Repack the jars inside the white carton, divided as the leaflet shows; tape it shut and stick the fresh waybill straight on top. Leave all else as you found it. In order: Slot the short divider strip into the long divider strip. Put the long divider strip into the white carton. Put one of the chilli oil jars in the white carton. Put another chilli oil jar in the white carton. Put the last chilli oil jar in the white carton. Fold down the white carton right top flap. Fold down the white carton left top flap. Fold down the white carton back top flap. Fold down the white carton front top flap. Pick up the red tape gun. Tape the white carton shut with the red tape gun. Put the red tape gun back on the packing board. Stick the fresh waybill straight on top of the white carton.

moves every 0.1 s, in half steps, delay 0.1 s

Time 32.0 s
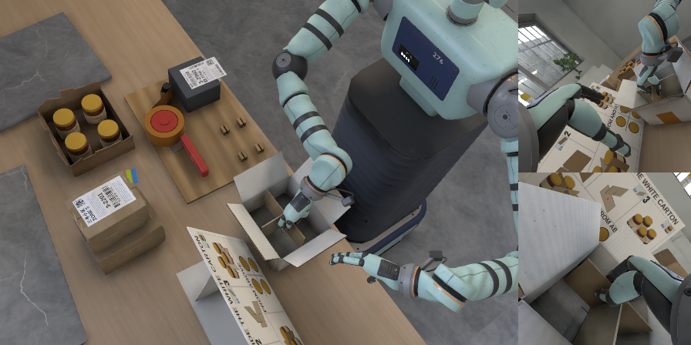C561 R543797376496600494421493439000t512533604i516542605m503543605e540750465 L570757337460591515585542468081t513510603i518411604m503411605e671748346

R501512504
hold
hold
hold
Rt501509497i501492497m500497499
Rt501500500i500499500m500499500
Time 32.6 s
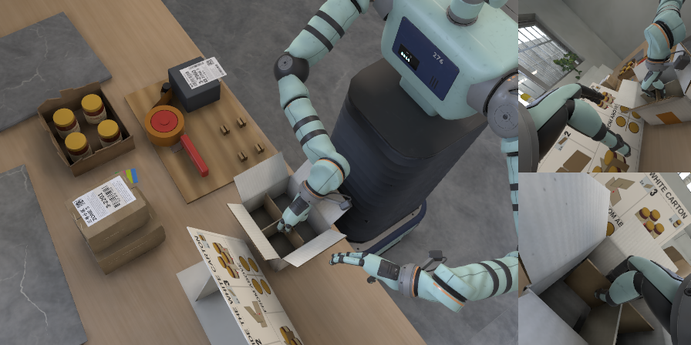C561 R543801376496600494421493439000t512532604i516543605m503543605e541752465 L570757337460591515585542468081t513510603i518411604m503411605e671748346

Rt500499500i500501500m500501500
Rt500499500i499501500m500502500
Rt500499500i499502500m500503500
Rt500498500i499507501m500503500
Rt500492500i499513500m500510500
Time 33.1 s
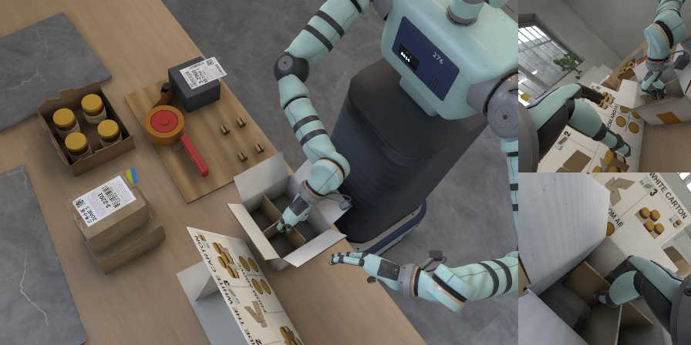C561 R543801376496600494421493439002t512529604i516543605m503545605e541752465 L570757337460591515585542468081t513510603i518411604m503411605e671748346

Rt500490499i501517498
Rt500494500i502511499m500508500
Rt500499500i502505499
hold
Ri501498500
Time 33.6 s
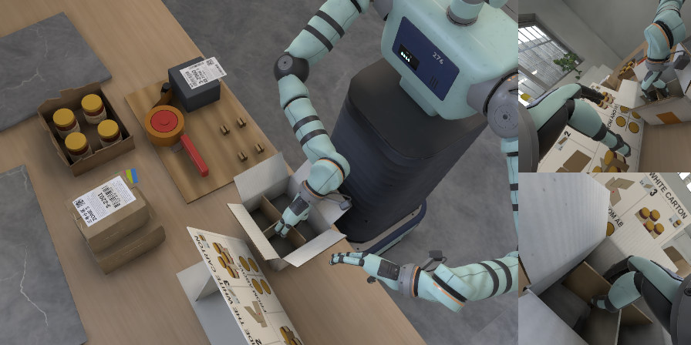C561 R543801376496600494421493439022t512522604i517557605m503555605e541752465 L570757337460591515585542468081t513510603i518411604m503411605e671748346

R501482502e496488495
R501460502e490480495
R501434502e487474494
R501412502
R499400504
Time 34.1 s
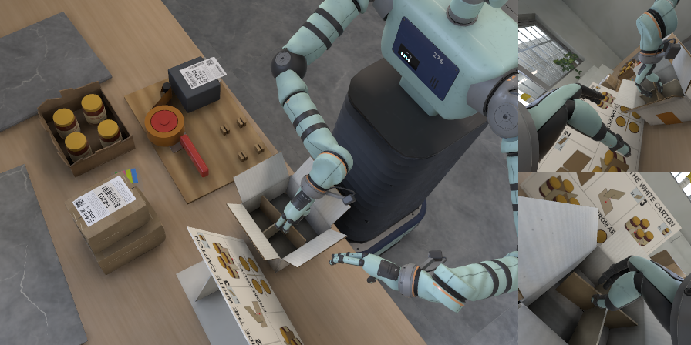C561 R543788376496600494421493439020t512523604i518556605m503555605e538747465 L570757337460591515585542468081t513510603i518411604m503411605e671748346

R499392504
R494398508503502501500e485456488
R484412516503504501500e484456495
R468432530504508499500
R450454546504512499500
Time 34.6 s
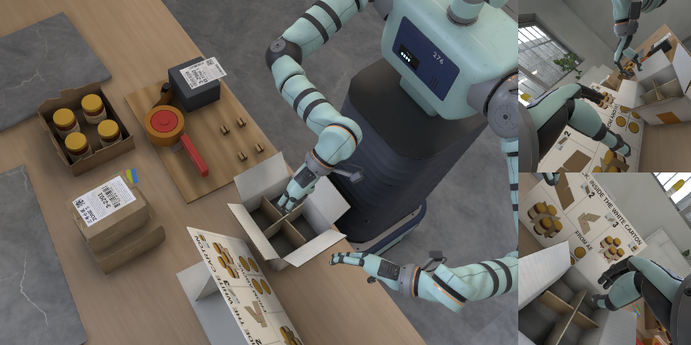C561 R540765378495600495420493440020t512523604i518555605m503555605e534738463 L570757337460591515585542468081t513510603i518411604m503411605e671748346

R433476558506514500500
R423490566506518500500
R420496571506520500500
R418496572508520499500
R420498571509518501500
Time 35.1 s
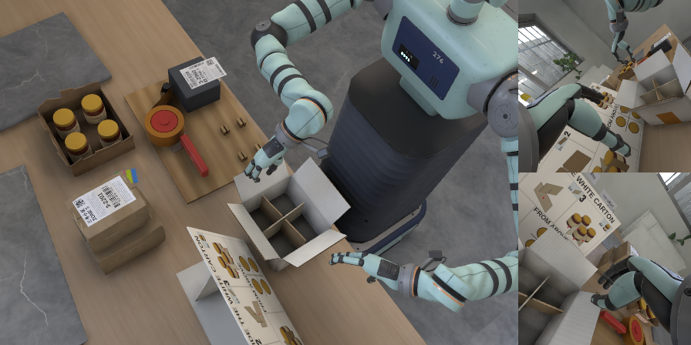C561 R521761395496600500412496453020t512523604i518555605m503555605e525736475 L570757337460591515585542468081t513510603i518411604m503411605e671748346

R418498572507518502500
R419498573506520500500
R421496573506520500500
R418496572508518499500
R418496572508518499500
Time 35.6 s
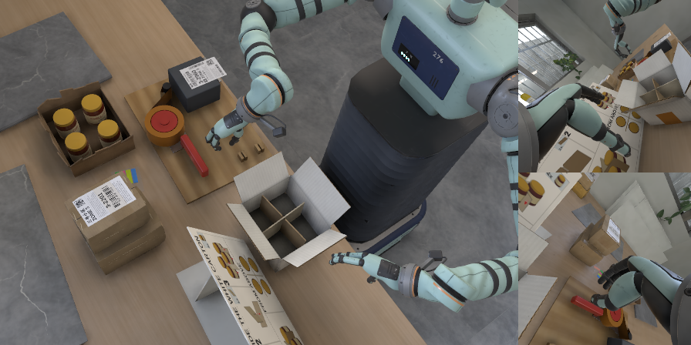C561 R498761415497600507405499470020t512523604i518555605m503555605e519735491 L570757337460591515585542468081t513510603i518411604m503411605e671748346

R418496572507520502500
R418498572507520502500
R439498556504514501500
R473496528
R496496508501502502500
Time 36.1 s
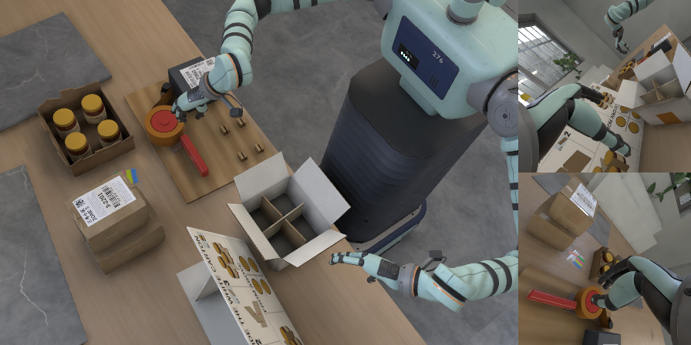C561 R478761432499599513401501484020t512523604i518555605m503555605e516732502 L570757337460591515585542468081t513510603i518411604m503411605e671748346

hold
hold
hold
hold
R503496501
hold
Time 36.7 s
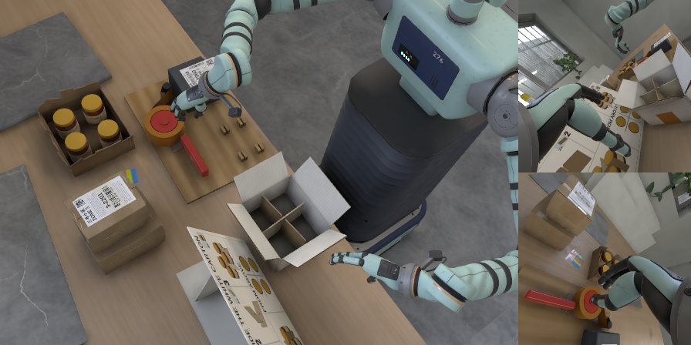C561 R479760432498599514401500485020t512523604i518555605m503555605e516732502 L570757337460591515585542468081t513510603i518411604m503411605e671748346

hold
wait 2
R502498506 L499496503 B500499502
R503498508500502500500 L497496503500502500500 B501498504
R502498512 L496496506 B501498505
R501498515500502500500 L491496505500502500500 B501497507
